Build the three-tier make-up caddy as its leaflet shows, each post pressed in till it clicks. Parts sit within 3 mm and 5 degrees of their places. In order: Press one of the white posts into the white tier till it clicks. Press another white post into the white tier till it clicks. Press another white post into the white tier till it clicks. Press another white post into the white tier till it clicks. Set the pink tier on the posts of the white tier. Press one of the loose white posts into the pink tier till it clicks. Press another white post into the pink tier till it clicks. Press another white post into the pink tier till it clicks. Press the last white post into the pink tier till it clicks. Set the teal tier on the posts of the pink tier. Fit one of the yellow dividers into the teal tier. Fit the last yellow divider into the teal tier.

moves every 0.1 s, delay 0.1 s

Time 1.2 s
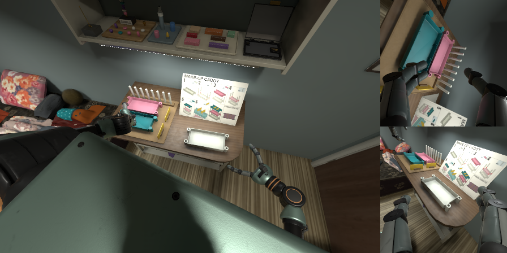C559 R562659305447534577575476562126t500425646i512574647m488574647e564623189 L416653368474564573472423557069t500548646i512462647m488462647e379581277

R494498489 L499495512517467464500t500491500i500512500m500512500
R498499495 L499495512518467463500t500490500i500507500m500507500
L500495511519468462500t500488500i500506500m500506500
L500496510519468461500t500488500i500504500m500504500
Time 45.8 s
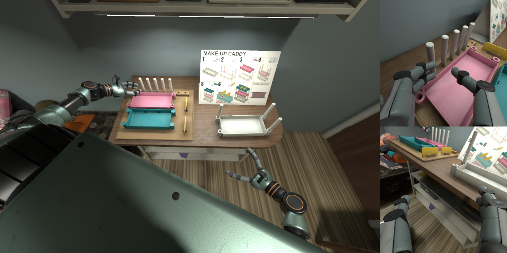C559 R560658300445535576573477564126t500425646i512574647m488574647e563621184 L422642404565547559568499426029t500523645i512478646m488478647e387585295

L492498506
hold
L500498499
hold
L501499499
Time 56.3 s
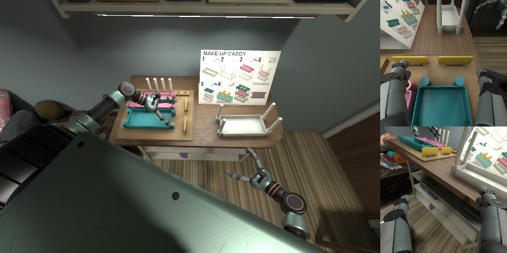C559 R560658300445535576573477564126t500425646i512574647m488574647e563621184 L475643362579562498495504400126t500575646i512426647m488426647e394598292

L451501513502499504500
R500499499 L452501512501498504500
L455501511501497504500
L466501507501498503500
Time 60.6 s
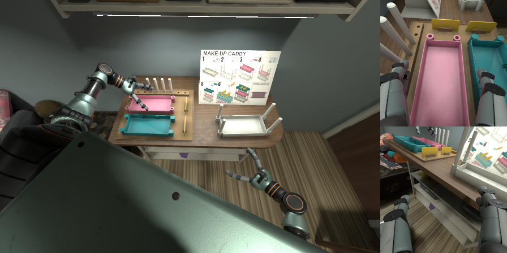C559 R560658300445535576574477564126t500425646i512574647m488574647e563621183 L441645389572569499498500400126t500575645i512426647m488425647e404593310

hold
hold
L500505500
L500511500501500501500
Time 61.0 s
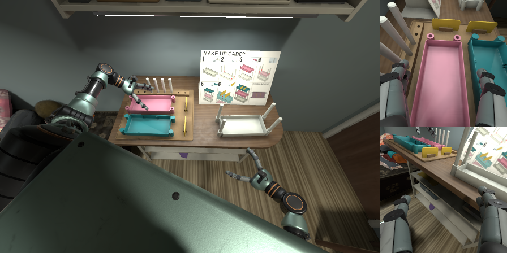C559 R560658300445535576573477564126t500425646i512574647m488574647e563621184 L441646389572569499499500400126t500575645i512426647m488425647e404593311

L500515500
L500515500
L500515500
L500514499t500495501i500505500m500505500
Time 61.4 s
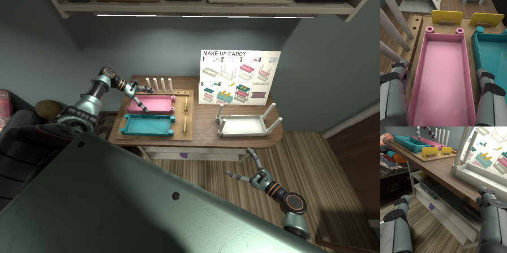C559 R560658300445535576573477564126t500425646i512574647m488574647e563621184 L441652389572570499499500400126t500575645i512426647m488425647e408595312

L500513499t500487501i500512500m500513500
L500511499t500487500i500512500
L500506499t500494501i500501500m500499500
Lt500487504i500508503m500508503
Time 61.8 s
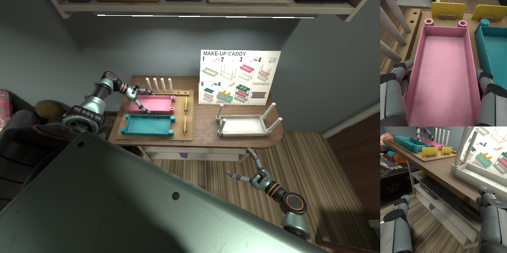C559 R560658300445535576573477564126t500425646i512574647m488574647e563621184 L441658390572570499498501400117t500568645i512434646m488434646e411596314

L500501499t500473505i500521505m500521505
Lt500465503i500528504m500530504
Lt500465503i500526504m500527504
Lt500462501i500528502m500528503
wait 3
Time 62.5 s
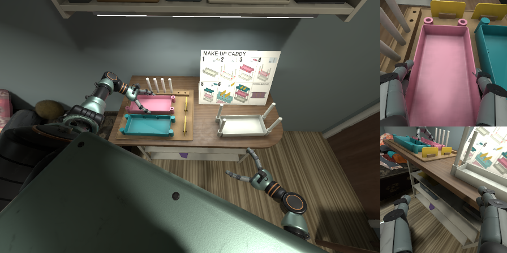C559 R560658300445535576573477564126t500425646i512574647m488574647e563621184 L440658390571570499498501400114t500566646i512435647m488435647e411596315

hold
L500495499
L501488499
L501482499
L500479498
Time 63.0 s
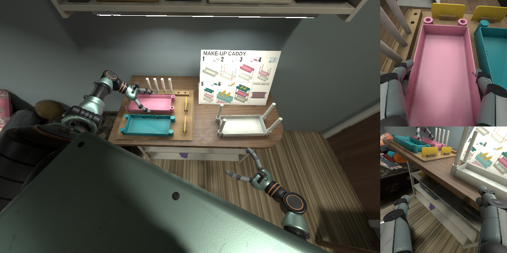C559 R560658300445535576573477564126t500425646i512574647m488574647e563621183 L441655389571570499499500400114t500566646i512435647m488435647e410596313

L500477498
L501477498
L505477499
L511475498
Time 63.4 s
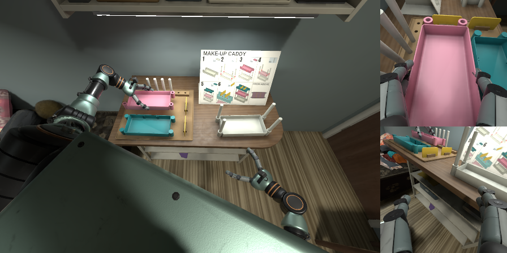C559 R560658300445535576573477564126t500425646i512574647m488574647e563621183 L441647389571570499499501400114t500566646i512435647m488435647e406594311

L522475497500499499500
L534476496500498499500
L541476496500497498500
L542475497500496498500
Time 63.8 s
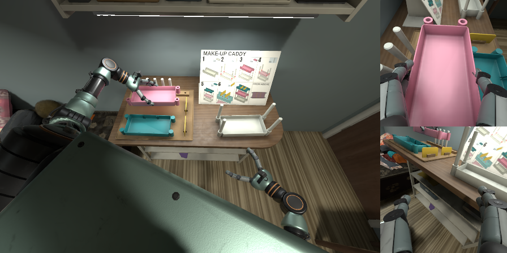C559 R560658300445535576573477564126t500425646i512574647m488574647e563621183 L452637389572570501501500400114t500566646i512435647m488435647e403594309

L541475498500495499500
L541474499501494499500
L541473501501493498500
L539473502500492498500
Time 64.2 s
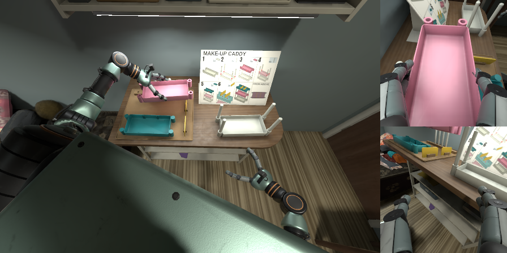C559 R560658300445535576573477564126t500425646i512574647m488574647e563621183 L469627389573568507509501400114t500566646i512435647m488435647e405596308

L538473503500491499500
L536475503501491499500
L529481502501493499500
L519487500501495499500
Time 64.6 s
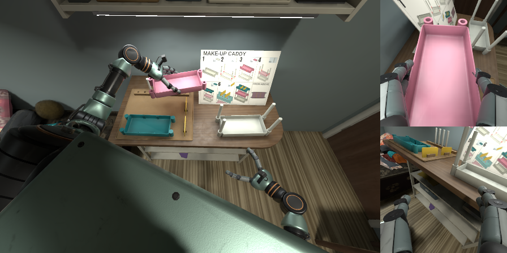C559 R560658300445535576573477564126t500425646i512574647m488574647e563621183 L484617391572567516521501402114t500566646i512435647m488435647e412600311

L509492499
hold
hold
hold
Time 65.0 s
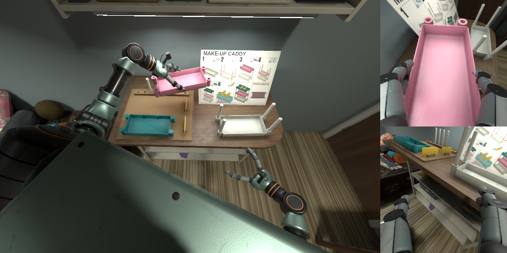C559 R560658300445535576573477564126t500425646i512574647m488574647e563621183 L488615391572567519524501403114t500566646i512435647m488435647e415602311

hold
hold
B497498496
B488493486
B475486472
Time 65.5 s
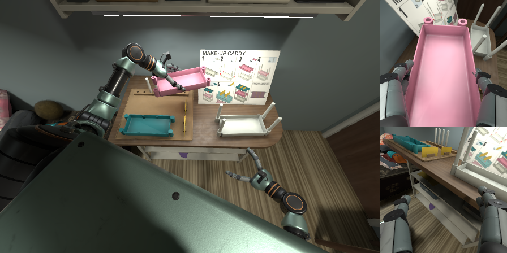C559 R560658300445535576573477564126t500425646i512574647m488574647e563621183 L488615391572567519524501403114t500566646i512435647m488435647e415602311

B462480459
B452475448
B446472441
B447472441
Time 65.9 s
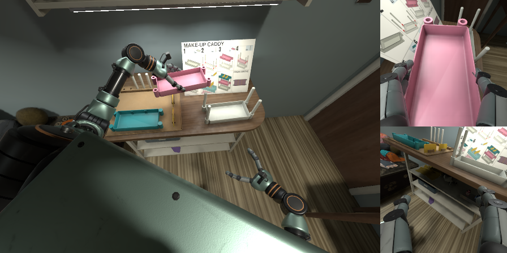C559 R560658299445535576573477564126t500425646i512574647m488574647e563621187 L488615390572567519524501403114t500566646i512435647m488435647e412601312

B449474443
B455477450
L499500501 B466482462
B478488475
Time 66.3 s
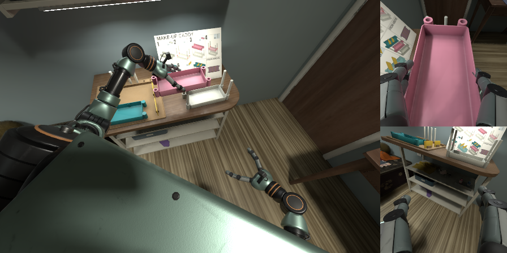C559 R560658301445534576573477564126t500425646i512574647m488574647e563621188 L488615392572567519524502403114t500566646i512435647m488435647e413602314

B492496490
hold
hold
hold
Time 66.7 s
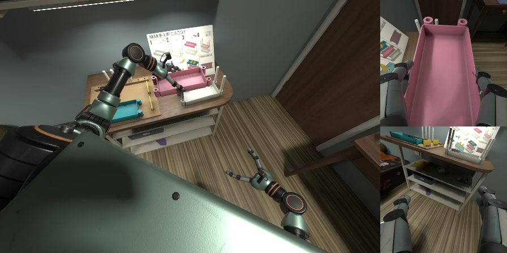C559 R560658300445535576574477564126t500425646i512574647m488574647e563621183 L488615392572567519524501403114t500566646i512435647m488435647e416602312

L500496496500500500500
hold
hold
L500500500
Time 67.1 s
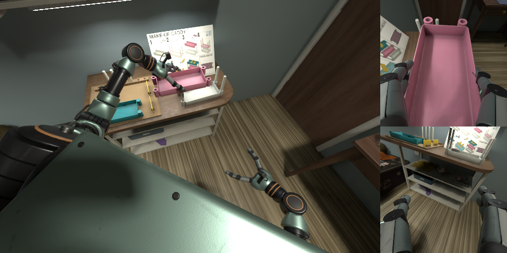C559 R560658300445535576573477564126t500425646i512574647m488574647e563621184 L488615391572567519524501403114t500566646i512435647m488435647e415602312

hold
hold
L501498498
L507496500500499501500
